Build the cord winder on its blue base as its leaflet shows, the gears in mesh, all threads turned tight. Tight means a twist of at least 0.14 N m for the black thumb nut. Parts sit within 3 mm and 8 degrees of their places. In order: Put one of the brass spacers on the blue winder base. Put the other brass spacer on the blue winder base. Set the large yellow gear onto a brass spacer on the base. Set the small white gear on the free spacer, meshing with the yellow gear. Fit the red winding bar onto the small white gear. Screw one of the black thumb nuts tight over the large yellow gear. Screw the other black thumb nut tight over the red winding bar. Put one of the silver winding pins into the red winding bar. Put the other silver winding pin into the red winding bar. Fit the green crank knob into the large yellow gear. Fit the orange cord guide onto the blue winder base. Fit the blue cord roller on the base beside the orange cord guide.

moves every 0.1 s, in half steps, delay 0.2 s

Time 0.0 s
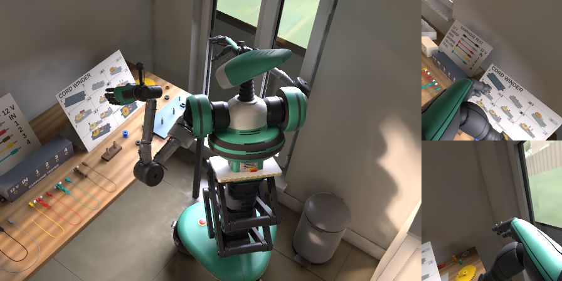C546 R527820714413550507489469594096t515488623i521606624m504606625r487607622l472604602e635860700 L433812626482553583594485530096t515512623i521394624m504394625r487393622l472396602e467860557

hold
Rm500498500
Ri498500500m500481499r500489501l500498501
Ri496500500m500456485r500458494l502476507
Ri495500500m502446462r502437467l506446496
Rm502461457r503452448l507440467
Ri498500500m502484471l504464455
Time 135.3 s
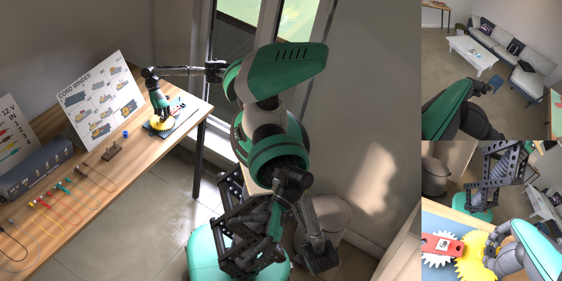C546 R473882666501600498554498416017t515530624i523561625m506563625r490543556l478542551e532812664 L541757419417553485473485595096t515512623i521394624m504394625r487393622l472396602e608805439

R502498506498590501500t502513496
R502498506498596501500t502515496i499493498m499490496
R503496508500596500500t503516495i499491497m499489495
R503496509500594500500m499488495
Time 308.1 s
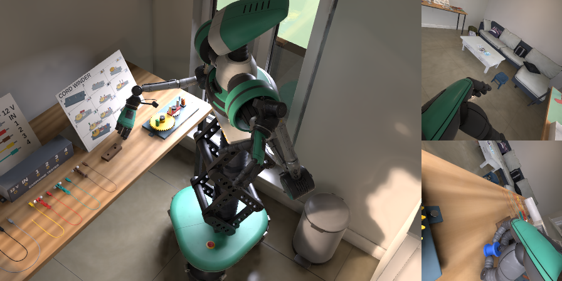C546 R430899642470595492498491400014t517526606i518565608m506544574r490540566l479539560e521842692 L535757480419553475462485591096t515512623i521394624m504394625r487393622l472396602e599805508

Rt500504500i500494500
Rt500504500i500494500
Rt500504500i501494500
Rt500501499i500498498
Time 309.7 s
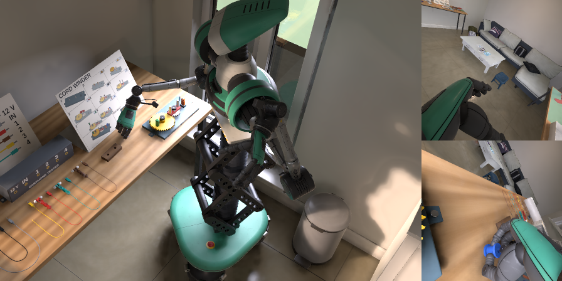C546 R430899642470595492498491400006t518530606i519559608m506545565r490541559l479541553e521842692 L535757480419553475462485591096t515512623i521394624m504394625r487393622l472396602e599805508

R500482500t500504498i501495498r500501499
R500472500r500501499l500500499
R500464502m500500499r500501498
R505446505i501494497l500501499e506498509
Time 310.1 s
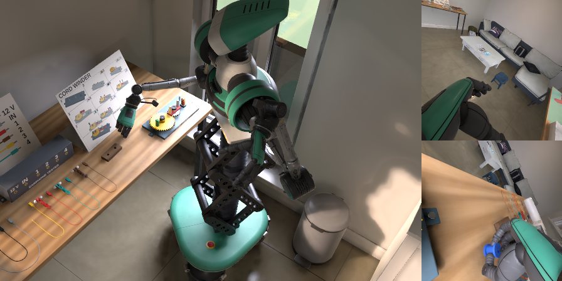C546 R430896642470595492498491400006t518531607i519559608m506545564r490542558l478541552e522842693 L535757480419553475462485591096t515512623i521394624m504394625r487393622l472396602e599805508

R511430514502502500500e513496516
R531420534504506499500
R555422558508508498500i501493497m500500499
R575444579508510498500t500504497i501492496
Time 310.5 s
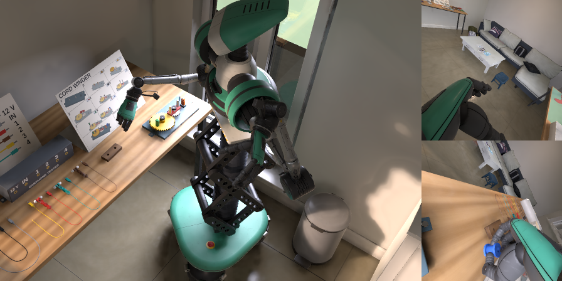C546 R433883645470595494497492400005t518532607i519559608m506545564r490543556l478542551e525841697 L535757480419553475462485591096t515512623i521394624m504394625r487393622l472396602e599805508

R586468591508512498500t500505497i501491496e601468537
R593486597506514499500t499506496e613462524
R594492599506514499500e617456513
R594494599504512499500t500506496i502491495e613450504
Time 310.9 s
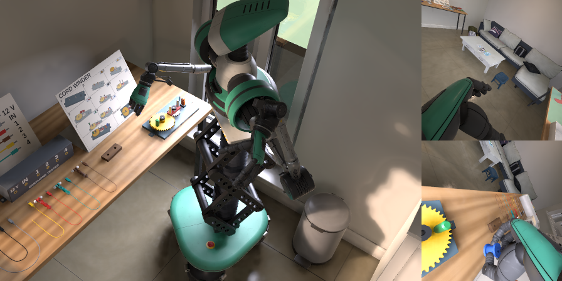C546 R449874663470595500489497401005t518532607i518559609m506545563r490543556l478542551e544835705 L535757480419553475462485591096t515512623i521394624m504394625r487393622l472396602e599805508

R594494599502512500500e608448490
R596494599500512500500e602444479
R596494599500512500500e594444471
R596494599500512502500e583446465
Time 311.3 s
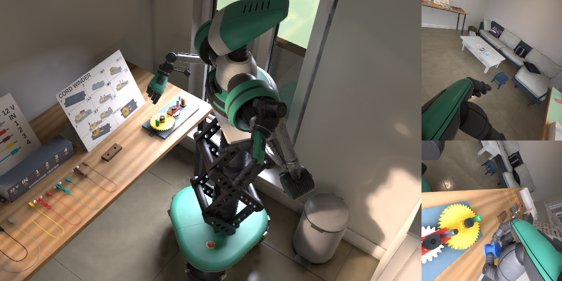C546 R467873682469595503480497402005t518532607i519559609m506545563r490543556l478542551e566824704 L535757480419553475462485591096t515512623i521394624m504394625r487393622l472396602e599805508

R595502597500512502500
R585520589500510502500
R572536573500510502500
R544548546502506502500
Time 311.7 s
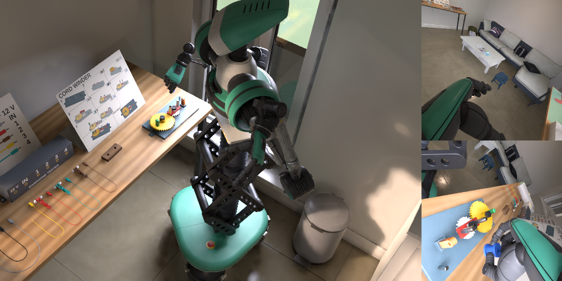C546 R486874703467594505472495404005t518532607i519559609m506545563r490543556l478542551e581815697 L535757480419553475462485591096t515512623i521394624m504394625r487393622l472396602e599805508

R523550522t500503497i500493496r500501499
R506542507i500494497
R502532502t500501498i500495498m500500501r500500501
R500516500l501499501
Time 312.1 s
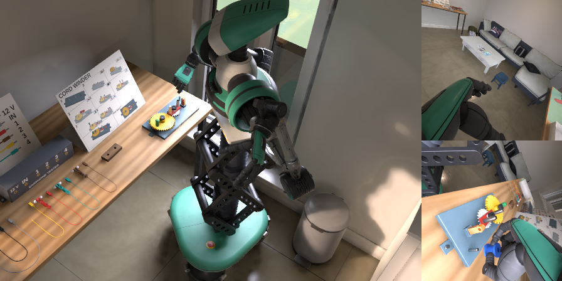C546 R490882708466594506471495405005t518532607i518559609m506545563r490543556l478542551e582815694 L535757480419553475462485591096t515512623i521394624m504394625r487393622l472396602e599805508

R500506500m500500502
hold
hold
R497502496499500504500t499502498
R496506493497500507500i501494497
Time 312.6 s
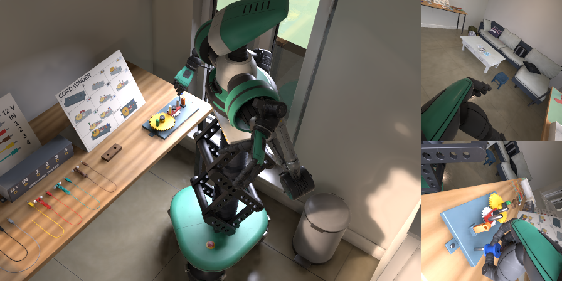C546 R490885708467594506471496405006t518531606i518559609m506545565r490543557l479541552e582816694 L535757480419553475462485591096t515512623i521394624m504394625r487393622l472396602e599805508

R496510493498502509500t499503498m500500499
R497512495
R499512496501500504500r500500499l500500499
R500514498
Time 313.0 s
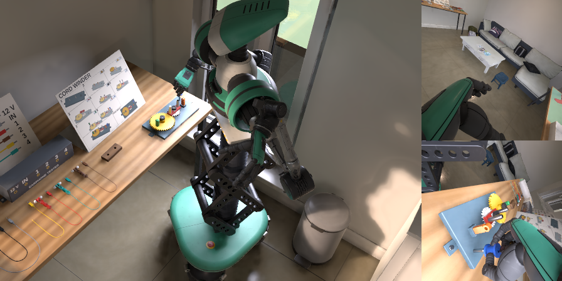C546 R489886706462592505470493405006t518531607i518559608m506545564r490543557l479541552e582817692 L535757480419553475462485591096t515512623i521394624m504394625r487393622l472396602e599805508

R500514500t499502498i501495498
R500512500m500500501r500500501l500500501
R500508500
hold
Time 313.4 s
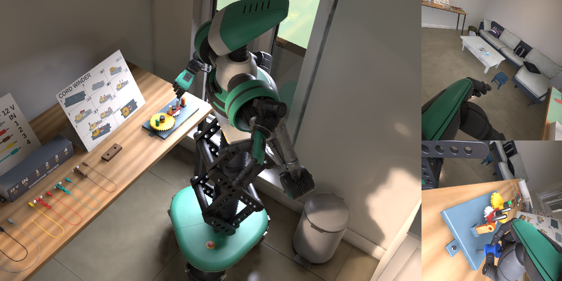C546 R489889706461592505471493405005t517531607i518559609m506545564r490543557l478541551e581818691 L535757480419553475462485591096t515512623i521394624m504394625r487393622l472396602e599805508

R500500500
hold
hold
R500506500498500500500
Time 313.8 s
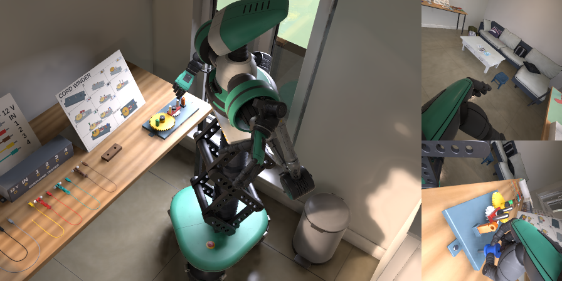C546 R489889706461592505471493405005t517531607i518559609m506545565r490543557l478541552e581818691 L535757480419553475462485591096t515512623i521394624m504394625r487393622l472396602e599805508

R500512500498500502500
R500516500
R502516500499500504500
R502518500
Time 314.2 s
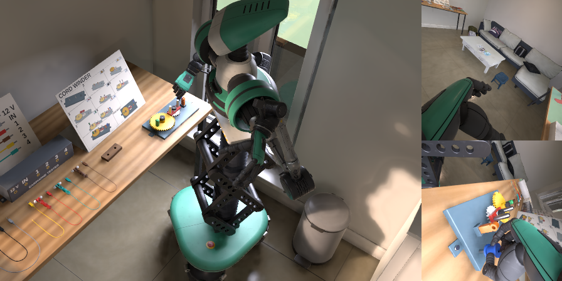C546 R489891706461592504471492405005t517532607i518559609m506545565r490543557l478541552e580819691 L535757480419553475462485591096t515512623i521394624m504394625r487393622l472396602e599805508

R502518500499500504500
R500514500500500502500
R502512500i501494497
Rt500503498i501493497m500500499r500500499
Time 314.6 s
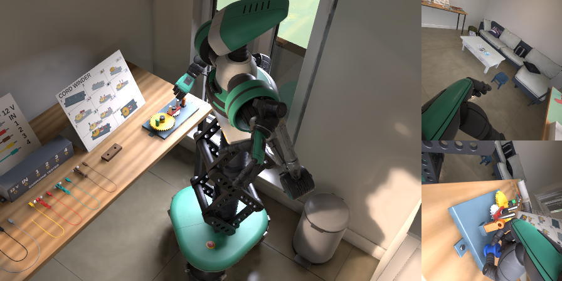C546 R489894706458591503471490405005t517532607i518559609m506545565r490543557l478541552e580821690 L535757480419553475462485591096t515512623i521394624m504394625r487393622l472396602e599805508

Rt500504497i501493496l500500499
R502506500t500505497i501492496
Ri502491495m500500499
Rt500506496
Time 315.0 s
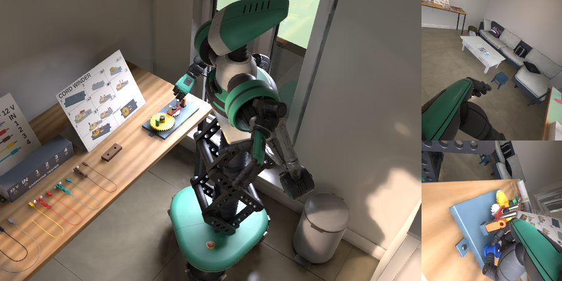C546 R489895706459591503471490405005t517532607i518559609m506545564r490542557l478541552e579821690 L535757480419553475462485591096t515512623i521394624m504394625r487393622l472396602e599805508

R502504500504500501500r499501499
R500504500507500503500
R500504500509500502500
hold
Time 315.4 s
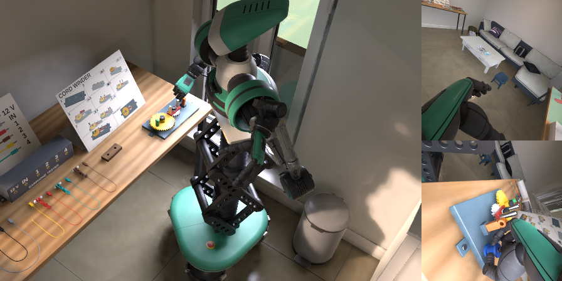C546 R489895706459591504470491405005t518532607i518559609m506545563r490543556l478541551e579821690 L535757480419553475462485591096t515512623i521394624m504394625r487393622l472396602e599805508

R500504500504498501500
hold
hold
Rt499504498i501493497
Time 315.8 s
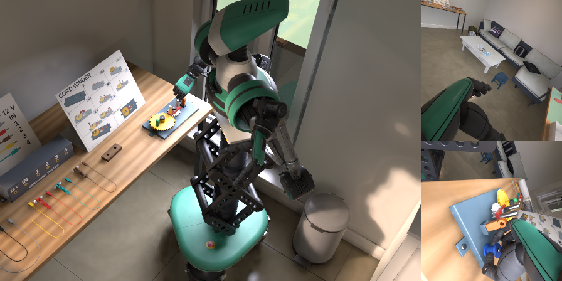C546 R489895706459591505470492405005t518532607i518559609m506545563r489543556l478541551e580821690 L535757480419553475462485591096t515512623i521394624m504394625r487393622l472396602e599805508

Rt500502499i501497499
Rt500499500i500501500
Rt500498500
Rt500497501i500502500
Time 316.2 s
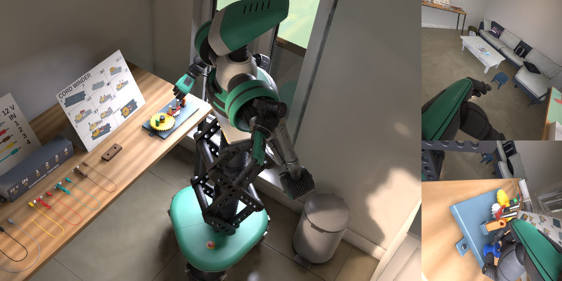C546 R489895706459591505471492405006t518532607i518560609m506545563r489543556l478541551e580821690 L535757480419553475462485591096t515512623i521394624m504394625r487393622l472396602e599805508

Rt500497501i500502500
Rt499495500i499507499m500500502r500499501l500499501
Rt499497499m500499506r500500503l501499504
Rt499500499i499505499m500498507r500499504l501499503
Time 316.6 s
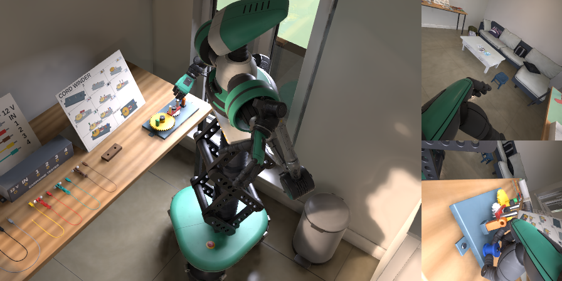C546 R488895707458591505471492405014t518526607i517565608m506544564r490542557l478541552e579821690 L535757480419553475462485591096t515512623i521394624m504394625r487393622l472396602e599805508

Ri500503499m500499507l501499506
Rm500500505r501497504
Ri500501500m500500503r500498504l501499504
R504502497i500500501m500501503r500499505
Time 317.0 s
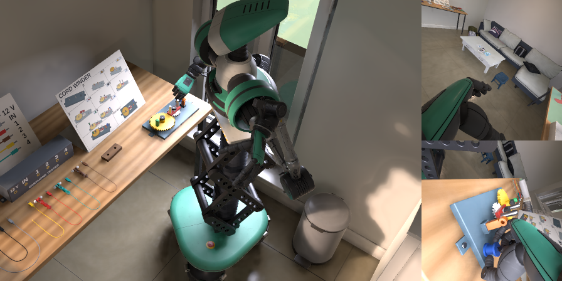C546 R488895707458591505471492405014t517527606i517569607m506543571r490541561l478539558e579821690 L535757480419553475462485591096t515512623i521394624m504394625r487393622l472396602e599805508

Ri500499501m500501504r500500502
Rr500500502
R503494495i500499500m500501504
R501484496m500501504
R502472498m500501503
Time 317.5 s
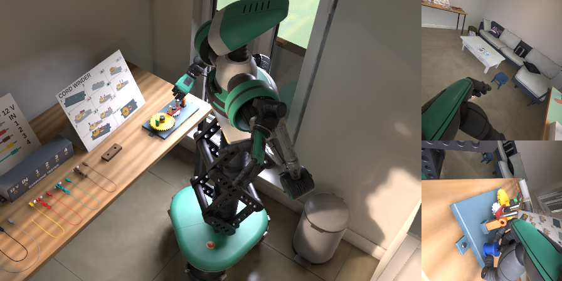C546 R489894707458591506471492405013t517527606i517567608m506543574r490540566l479539559e580820690 L535757480419553475462485591096t515512623i521394624m504394625r487393622l472396602e599805508

R502462500m500500499
R500458498i500499500
R500458498
R500454500
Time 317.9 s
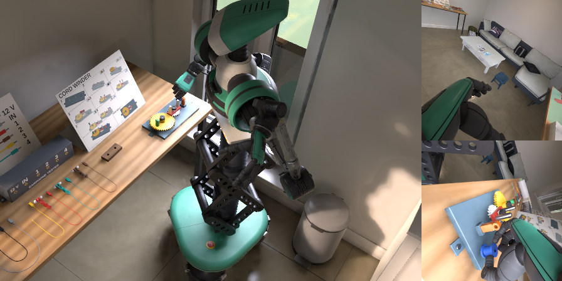C546 R489888706458591506471493405013t517527607i517567608m506544575r490540566l479539559e582818689 L535757480419553475462485591096t515512623i521394624m504394625r487393622l472396602e599805508

R500446500
R500430500
R498416498e519464512
R500412498e520458516
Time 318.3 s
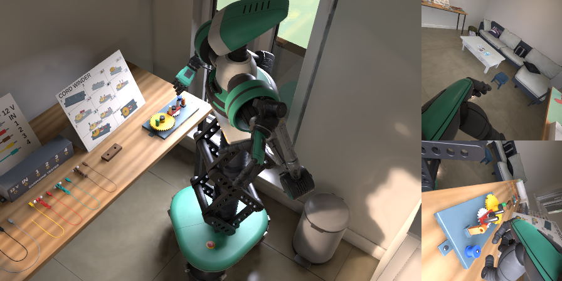C546 R489877706458591506471493405013t517527607i517566608m506543575r490540566l479539559e585814690 L535757480419553475462485591096t515512623i521394624m504394625r487393622l472396602e599805508

R500420498
R500442498
R498462498
R498482500
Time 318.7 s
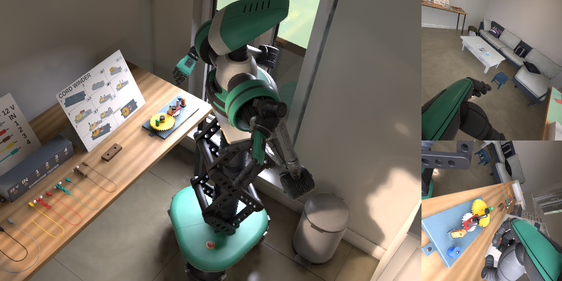C546 R489862706458591506471493405013t517527607i517566608m506543575r490540566l479539559e588807692 L535757480419553475462485591096t515512623i521394624m504394625r487393622l472396602e599805508

hold
hold
hold
R500488498t500497500i500503500
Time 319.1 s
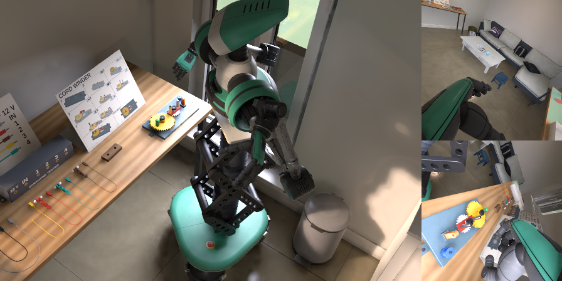C546 R489859706458591506471493405013t517527607i517566608m506543575r490540566l479539559e588806693 L535757480419553475462485591096t515512623i521394624m504394625r487393622l472396602e599805508

R500474498502498500500t499492501i499508500e501504496
R500458498504496499500t498489502i498513503e500502498
R497450496506496499500t497485510i498516511e497508496
R497444496506496499500t499485515i499514515e493512497
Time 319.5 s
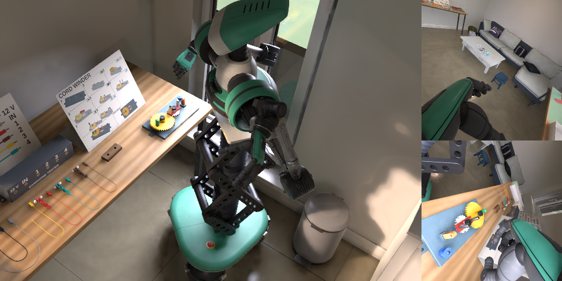C546 R489853706458591507472495404028t516518609i516578611m506543575r490540566l479539559e588807692 L535757480419553475462485591096t515512623i521394624m504394625r487393622l472396602e599805508

R495444497505494497500e486524503
R494444501505494495500t500495506e480528512
R496450509505494495500i500500501e474526522
R504466528503498493500e474524522
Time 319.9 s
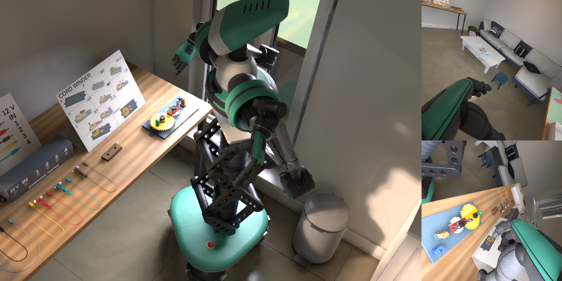C546 R488842706460591510476500403047t515504623i515589624m506543575r490540566l479539559e586810693 L535757480419553475462485591096t515512623i521394624m504394625r487393622l472396602e599805508

R511482545498500492500e473526520
R517492554496504493500e479516519
R519494555495506497500
R517490554495508505500
